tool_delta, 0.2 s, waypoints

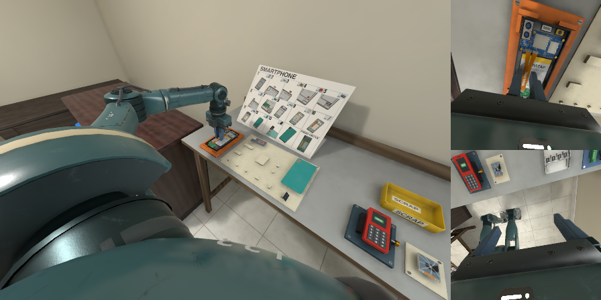R 454 201 -87, 0 100 0, 74 0 -67, 110. L -28 434 559, 1 100 0, 75 -1 -67, 16. Base. Camera 460, 0 68 73, 100 0 0

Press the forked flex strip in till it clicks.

R500500500 L500500497500500500484 B500501499
